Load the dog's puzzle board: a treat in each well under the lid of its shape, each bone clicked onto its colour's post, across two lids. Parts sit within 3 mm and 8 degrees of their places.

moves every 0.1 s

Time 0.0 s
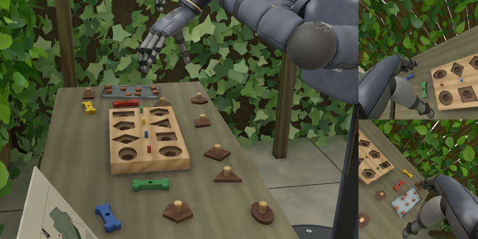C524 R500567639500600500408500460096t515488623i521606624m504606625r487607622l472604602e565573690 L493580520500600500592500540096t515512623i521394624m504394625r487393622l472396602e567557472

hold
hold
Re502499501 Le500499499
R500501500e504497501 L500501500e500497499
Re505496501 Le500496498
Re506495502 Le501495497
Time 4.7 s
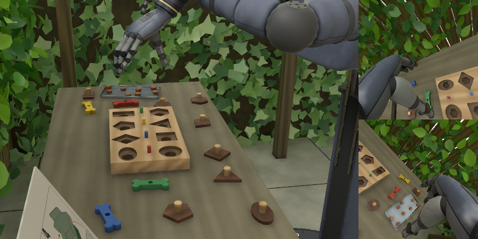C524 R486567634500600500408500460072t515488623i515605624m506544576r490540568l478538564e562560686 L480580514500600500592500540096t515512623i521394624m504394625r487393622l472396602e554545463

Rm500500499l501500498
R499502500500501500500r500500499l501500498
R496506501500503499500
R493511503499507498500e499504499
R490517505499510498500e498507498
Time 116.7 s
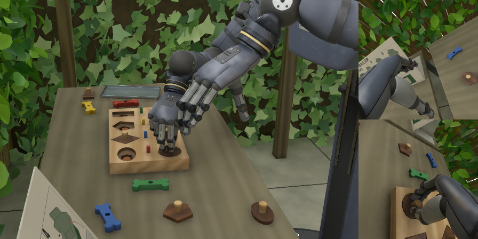C524 R496635516495600496465494407015t515531624i524560625m506561625r490543556l478541551e530607615 L517580434500600500595500532096t515512623i521394624m504394625r487393622l472396602e617548422

R500496501t500500501r500498507l501498506
R500487501r500500504l501499503
R501480493t500494500i499506500m500506500r500501503
R502478479r500500502l500500502
R504483465
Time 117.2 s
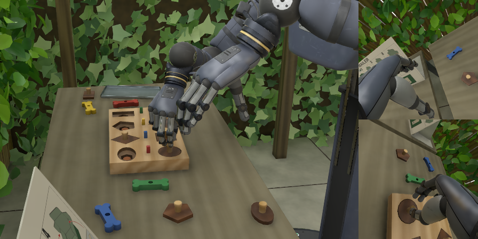C524 R496628512495600495465494407024t515527624i524566625m506567625r490542563l479540556e528606610 L517580434500600500595500532096t515512623i521394624m504394625r487393622l472396602e617548422

R505491454
R506497448r500499502l500500502
R505499447
R505500447500501500500
R506501447l501500501e501482453
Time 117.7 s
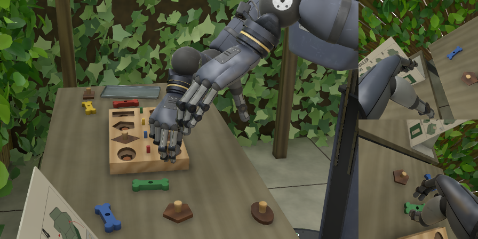C524 R499625485496600496465495407028t515526624i523568625m506568625r490540566l478539559e527601584 L517580434500600500595500532096t515512623i521394624m504394625r487393622l472396602e617548422

R506503449e496475460
R505504454e494471465
R504506462e496473469
R503508470e499478474
R501510479499501500500e502485481
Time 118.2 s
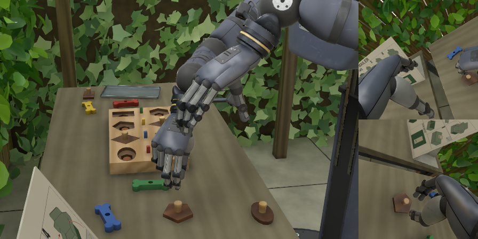C524 R501628462496600497464495407028t515526624i523568625m506568625r490540566l479539560e525587565 L517580434500600500595500532096t515512623i521394624m504394625r487393622l472396602e617548422

R501510488e502492489
R501507495e500496495
Re500499499
R499500501500500500500
hold
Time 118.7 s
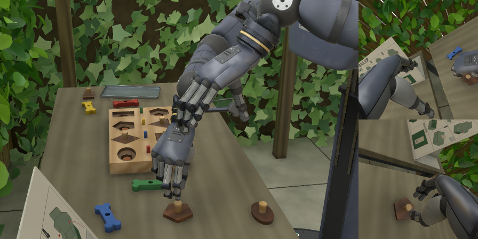C524 R501631459496600496464495407028t515526624i523568625m506568625r490540566l479539560e526584562 L517580434500600500595500532096t515512623i521394624m504394625r487393622l472396602e617548422

R500500500
R500505500
R500513500e499499500
R501518500t500501500m500499500e497497500
R500518500t501506499i500498500m500497499r500500499l500500499e497496499
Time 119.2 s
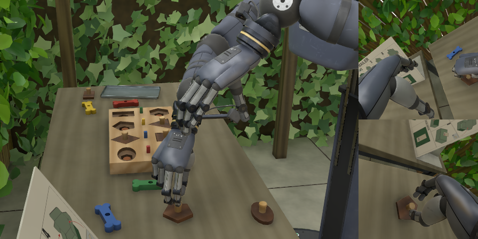C524 R501635459495600497464495407028t515526624i523568625m506568625r490540566l479539560e525584562 L517580434500600500595500532096t515512623i521394624m504394625r487393622l472396602e617548422

R500515501t500505500i500496500m500495500r500500501l500499500e498496499
R500509501e499497499
R500505500t500502500i500496500m500496500r500500501e499498499
R500502500t500503500i500496500m500495500
Rt500503500i500496500
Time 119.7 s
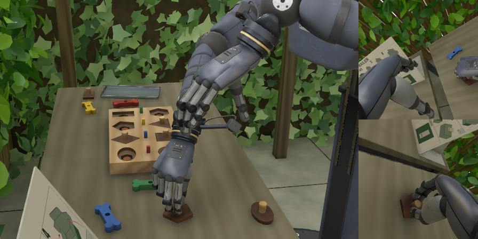C524 R501641459496600496464495407016t515531624i523563625m506562625r490540566l479539560e525582561 L517580434500600500595500532096t515512623i521394624m504394625r487393622l472396602e617548422

Rt500503500i500496500m500496500l500501500
Rt500503500i500496500m500495500
Rt500504500i500496500
Rt500499500i500495500m501500500
R500495501t500502499i500499499m500499499
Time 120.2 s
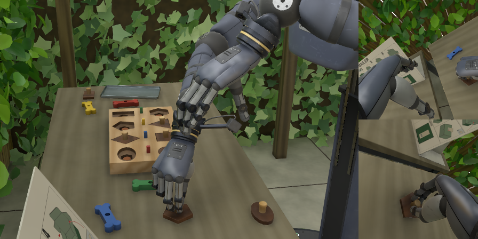C524 R501641459496600496464495407009t515533625i524558626m506557626r490540566l479539560e525582561 L517580434500600500595500532096t515512623i521394624m504394625r487393622l472396602e617548422

R500487501t500507498i500498499m500497498r500500498l500500498e492490503
R497478506500501500500t501511497i499498499m499495498r500500497e483483509
R493471516t501508498m500496499l501500497e476483519
R488472528500502500500t501507498i499496499r500500497e474489531
R484477539500502500500t501508498i499495498m500495498r500500497l501501497
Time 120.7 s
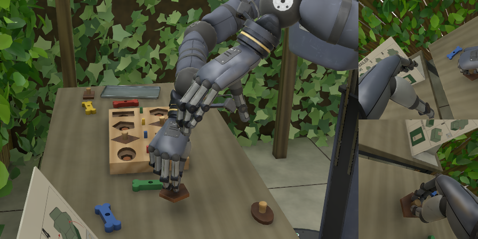C524 R498629465495600496462495408008t516535624i523558625m507557625r490540563l479539557e515576570 L517580434500600500595500532096t515512623i521394624m504394625r487393622l472396602e617548422

R481484547500502500500t501509497
R480489549500502499500t501510497r500500497l500500498
R479495550501502499500r500500497l500500498
R479498550501502500500l500500498e488497547
R479500550500502500500r499501497l500501498e491497547
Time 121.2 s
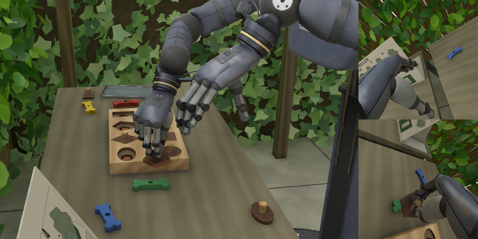C524 R488624492495600497458495409007t516535624i523558625m507557625r491540559l479540553e506576596 L517580434500600500595500532096t515512623i521394624m504394625r487393622l472396602e617548422

R480500549500502499500e494496547
R480500549500502499500
R479499549500502500500t500510497r500501499l500501499
R479500550501502500500
R479500550501502500500
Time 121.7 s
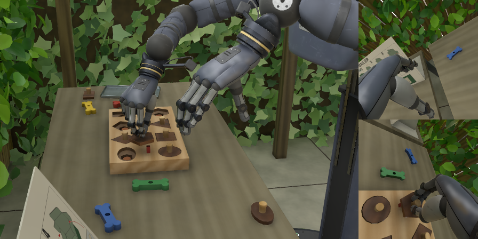C524 R477624519495600497455495411007t515535624i523558625m507557625r490542557l478542552e505574621 L517580434500600500595500532096t515512623i521394624m504394625r487393622l472396602e617548422

R479501550500502500500m499495497r500501499l500500499
R480501549500502500500e508489540
R481501547500502499500e508487535
R482502543500502499500
R484503538500502500500
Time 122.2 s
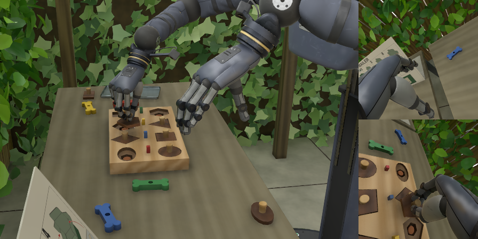C524 R467625545495600497451495413007t515535624i523558625m506556625r490542556l478542551e510568641 L517580434500600500595500532096t515512623i521394624m504394625r487393622l472396602e617548422

R487504531501502500500
R491505522501502500500
R494505514500502500500
R496503507
R499501502
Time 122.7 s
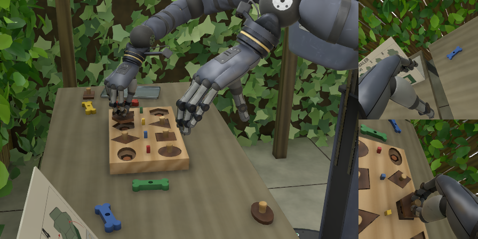C524 R462627556495600497448495415007t515535624i523558625m506556625r490542556l478542551e513567648 L517580434500600500595500532096t515512623i521394624m504394625r487393622l472396602e617548422

hold
hold
R500500500
R500504501
R500510501499500500500
R500513501
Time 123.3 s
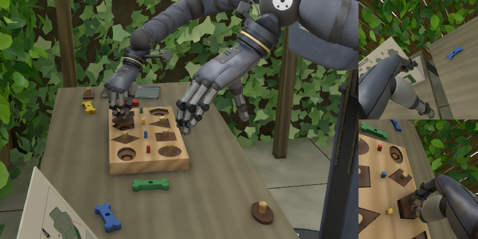C524 R462630556495600497448494415007t515535624i523558625m506556624r490542556l478542551e514568648 L517580434500600500595500532096t515512623i521394624m504394625r487393622l472396602e617548422

R500511501
R500508500i499495498m500496499r500501500
R500507500
R500507500
R500506500
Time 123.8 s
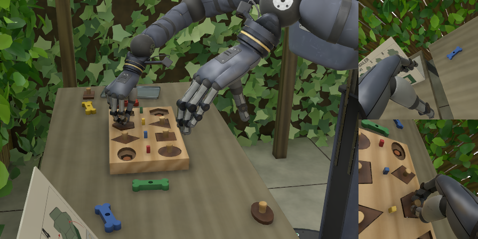C524 R462634556495600496448494415007t516535624i523557625m506556625r490543556l478542551e514570647 L517580434500600500595500532096t515512623i521394624m504394625r487393622l472396602e617548422

R500505500
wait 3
Rt500505498i500497499m500498499
Rt500499500i500499500m500499500
Rt500498500i500502500m500502500
Rt500497500i500503500m500503500
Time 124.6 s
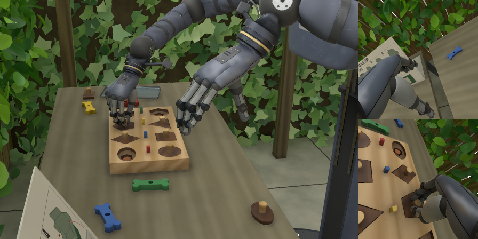C524 R462635556495600496448494415010t515534624i524559625m506557625r490543556l478542551e514571647 L517580434500600500595500532096t515512623i521394624m504394625r487393622l472396602e617548422

Ri500503500m500504500
Rt500498500m500502500
Rt500499500m500504500r500498502l500499502
Ri500501500r500497504l500499503
R500495500i500501500r500498507l501498506
R500487500i500501500l501499504
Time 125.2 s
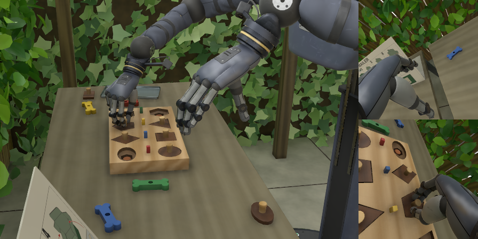C524 R462634556495600496448494414016t515532624i524562625m506563625r490540560l478540554e514570647 L517580434500600500595500532096t515512623i521394624m504394625r487393622l472396602e617548422

R504481506500497500500t500494500i500507500m501506500r500500504l500500503
R512479516500493500500l500500502
R521482527500490500500r500500502
R528490536500486500500r500500502l500500502
R532497540500484500500
